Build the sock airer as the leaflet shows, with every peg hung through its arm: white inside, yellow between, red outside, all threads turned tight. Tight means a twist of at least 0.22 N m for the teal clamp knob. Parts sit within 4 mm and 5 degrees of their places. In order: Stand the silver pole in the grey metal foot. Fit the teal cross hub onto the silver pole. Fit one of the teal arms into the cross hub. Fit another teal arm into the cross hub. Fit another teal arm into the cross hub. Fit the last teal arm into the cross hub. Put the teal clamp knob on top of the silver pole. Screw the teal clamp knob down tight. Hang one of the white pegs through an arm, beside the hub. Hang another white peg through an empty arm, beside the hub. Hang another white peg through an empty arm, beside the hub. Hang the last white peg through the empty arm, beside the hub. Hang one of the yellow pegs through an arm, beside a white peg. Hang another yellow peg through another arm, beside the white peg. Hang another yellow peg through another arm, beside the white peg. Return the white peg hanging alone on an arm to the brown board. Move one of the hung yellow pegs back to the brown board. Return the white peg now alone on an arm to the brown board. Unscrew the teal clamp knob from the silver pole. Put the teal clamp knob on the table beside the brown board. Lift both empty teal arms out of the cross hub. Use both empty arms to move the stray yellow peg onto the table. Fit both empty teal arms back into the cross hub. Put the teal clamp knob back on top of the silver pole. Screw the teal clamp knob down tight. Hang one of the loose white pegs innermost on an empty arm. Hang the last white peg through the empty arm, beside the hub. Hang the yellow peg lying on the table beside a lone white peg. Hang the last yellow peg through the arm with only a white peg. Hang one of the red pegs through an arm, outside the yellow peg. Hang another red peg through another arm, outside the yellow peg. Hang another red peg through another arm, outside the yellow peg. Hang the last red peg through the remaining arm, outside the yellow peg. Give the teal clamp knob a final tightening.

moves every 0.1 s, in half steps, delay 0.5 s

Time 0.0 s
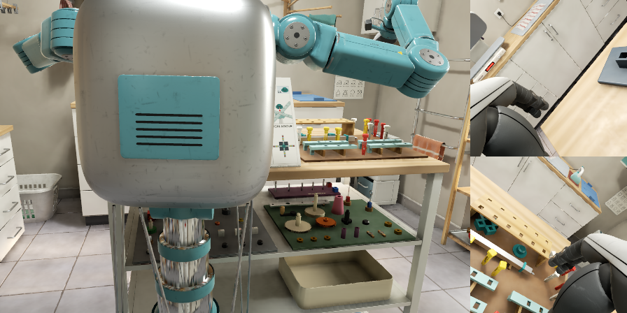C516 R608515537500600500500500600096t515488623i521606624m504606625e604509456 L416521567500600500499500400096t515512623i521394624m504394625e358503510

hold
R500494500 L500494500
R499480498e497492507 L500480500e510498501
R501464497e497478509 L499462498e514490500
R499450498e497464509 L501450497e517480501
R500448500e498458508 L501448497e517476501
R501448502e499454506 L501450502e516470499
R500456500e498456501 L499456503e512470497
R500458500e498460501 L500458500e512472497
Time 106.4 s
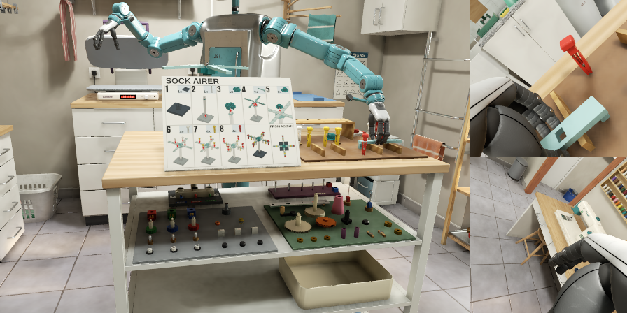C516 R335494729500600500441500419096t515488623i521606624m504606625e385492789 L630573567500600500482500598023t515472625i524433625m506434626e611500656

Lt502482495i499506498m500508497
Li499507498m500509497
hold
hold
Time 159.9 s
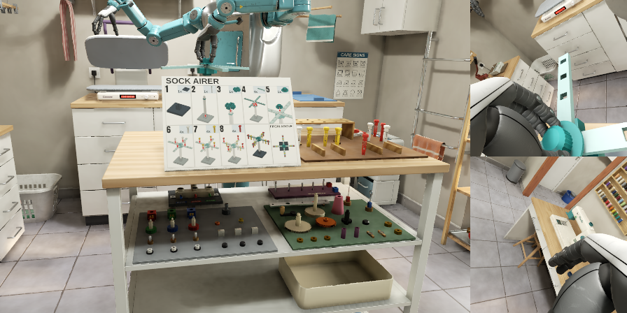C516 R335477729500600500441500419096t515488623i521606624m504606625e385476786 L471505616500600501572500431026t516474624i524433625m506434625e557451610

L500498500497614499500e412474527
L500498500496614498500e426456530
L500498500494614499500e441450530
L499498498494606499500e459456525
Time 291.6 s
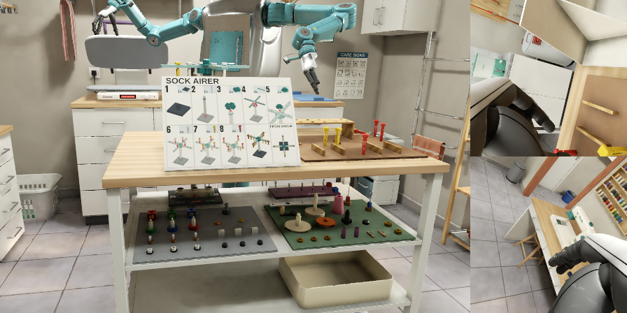C516 R335477729500600500441500419096t515488623i521606624m504606625e385476786 L576533577542591494515499599017t515476624i515430625m506457574e613459647

L530530492500476500500
L518520495499484498500
L508510497
L503502501500498500500
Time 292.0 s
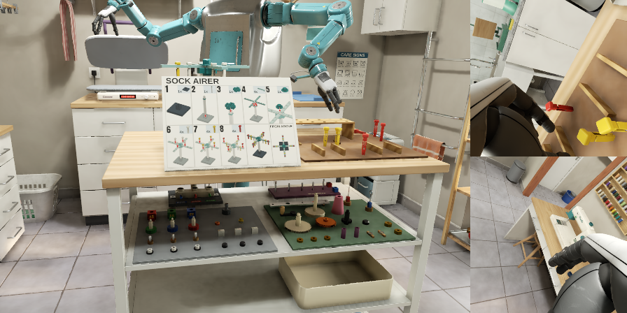C516 R335477729500600500441500419096t515488623i521606624m504606625e385476786 L591548574541591512473500596017t515476624i515430625m506457574e606459636

hold
L500500500
hold
L495506496
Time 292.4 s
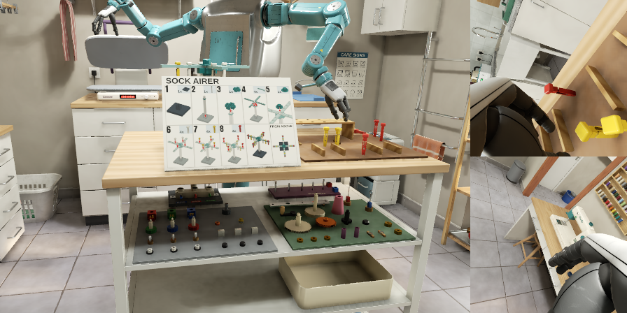C516 R335477729500600500441500419096t515488623i521606624m504606625e385476786 L597554572539590518458500591017t515476624i515430625m506457574e600460630

L488514489500498500500
L484524487e475516481
L485534488500498500500e471518478
L493536493e473518482
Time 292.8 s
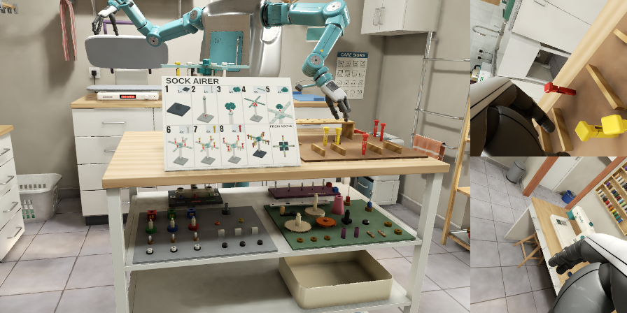C516 R335477729500600500441500419096t515488623i521606624m504606625e385476786 L597554572538591518458500591017t515476624i515430625m506457574e600460630

L497526495e482514488
L500516500e492508496
Le500504500
hold
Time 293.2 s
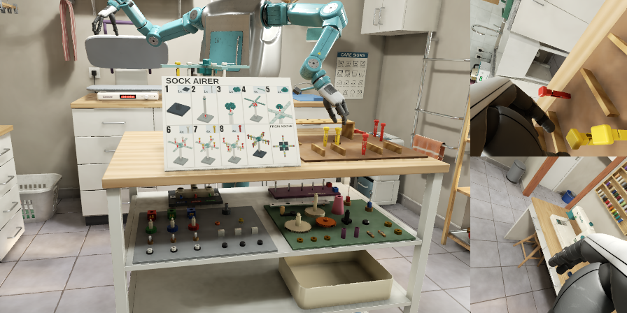C516 R335477729500600500441500419096t515488623i521606624m504606625e385476786 L595558570538591519457500590017t515476624i515430625m506457574e597462627

hold
L500500500t500495500i500505500
hold
Li500506500
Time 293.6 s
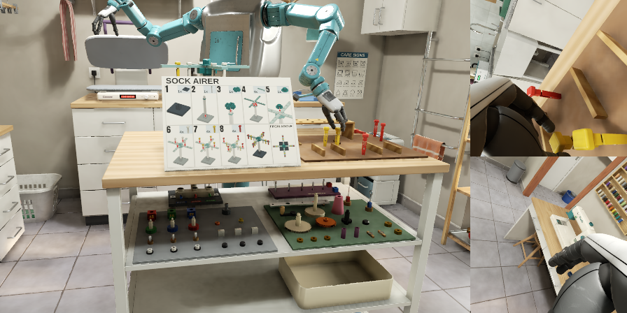C516 R335477729500600500441500419096t515488623i521606624m504606625e385476786 L594563569538591519456500590017t515476624i515430625m506457574e593465625

Lt500496500i501506500
Lt500496500i501506500
Li501506500
Lt500498499i500503499
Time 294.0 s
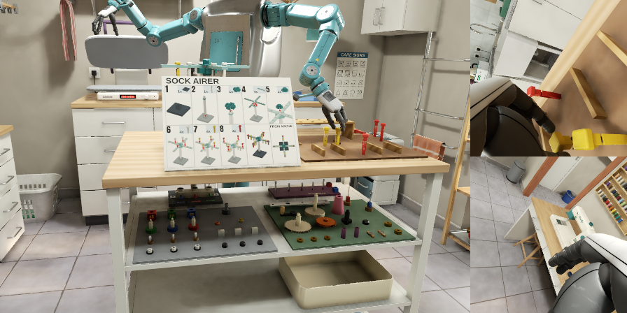C516 R335477729500600500441500419096t515488623i521606624m504606625e385476786 L594563570538591518456500590015t516474624i515432626m506457574e593465625

Lt500494498i501506497m500500498
Lt500490497i501510496m500500497
hold
Lt501490497m500500497
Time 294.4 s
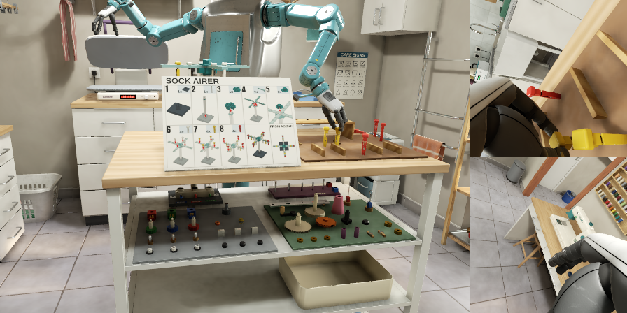C516 R335477729500600500441500419096t515488623i521606624m504606625e385476786 L594563570538591518456500590008t516470625i516438626m506457574e593465625

Lm500500497
Lm500500497
Lm500500497
hold
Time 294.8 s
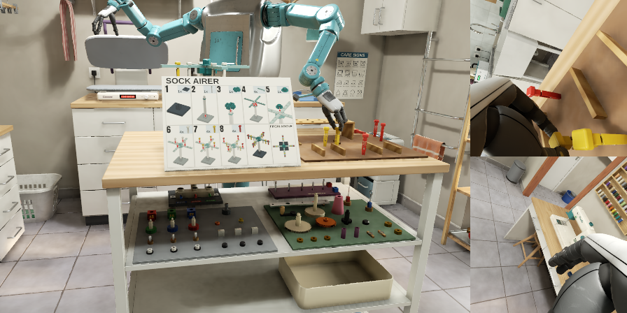C516 R335477729500600500441500419096t515488623i521606624m504606625e385476786 L594563570538591518456500590007t515470624i516440625m507456572e593465625

L500498500m500500497
L500484500
L500464500m500500497
L498436497500502500500
L493414490500506500500
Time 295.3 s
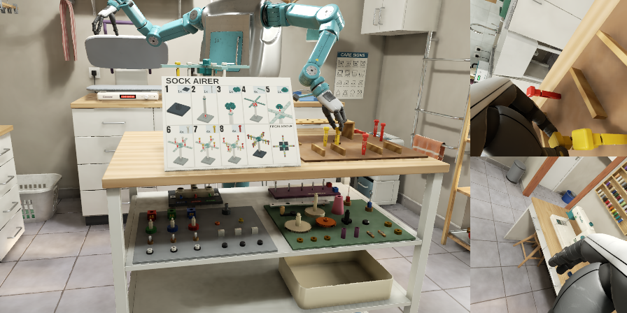C516 R335477729500600500441500419096t515488623i521606624m504606625e385476786 L594563570538591518456500590007t515470624i516439625m507456568e593465625

L485396481500510500500m500499498
L481386475500514500500
L477382470500516500500
L477382470500518500500
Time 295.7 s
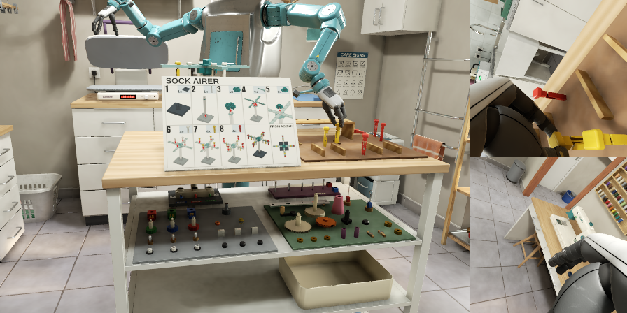C516 R335477729500600500441500419096t515488623i521606624m504606625e385476786 L594558569538591518457500590007t515470624i516439625m507456565e595464626

L476382471500518500500
L476380471500518500500
L472382473502518499500
L464384478502520499500
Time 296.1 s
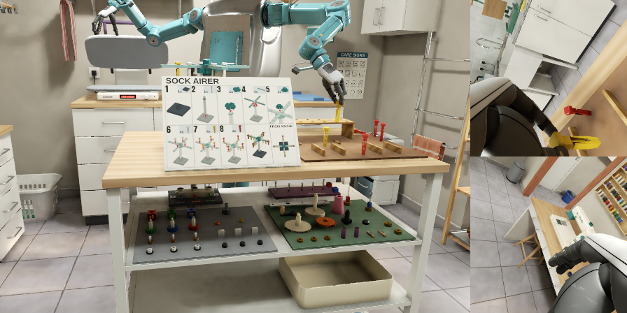C516 R335477729500600500441500419096t515488623i521606624m504606625e385476786 L591536565539591515464500593007t515469624i516439625m507455563e603459633

L448390491500524500500
L432400507500528500500
L414422526500530500500
L402444544500532500500
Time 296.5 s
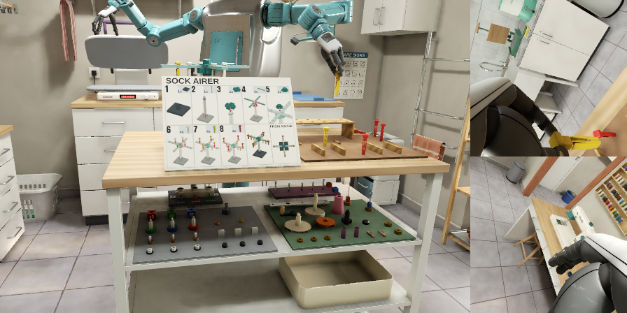C516 R335477729500600500441500419096t515488623i521606624m504606625e385476786 L586510559540591509477500597007t515469624i516439625m507455562e605456636

L396464557500532500500
L394482564500532500500
L393492567501530502500e479488483
L394496568503530501500e473482477
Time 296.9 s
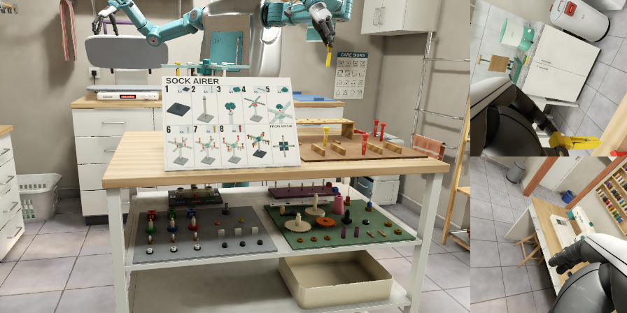C516 R335477729500600500441500419096t515488623i521606624m504606625e385476786 L574488558541591502495500600007t515469624i516439625m507455562e604454634

L394494568503530501500e464482471
L393496570501530502500e456480467
L393494570501528502500
L395494570501530502500
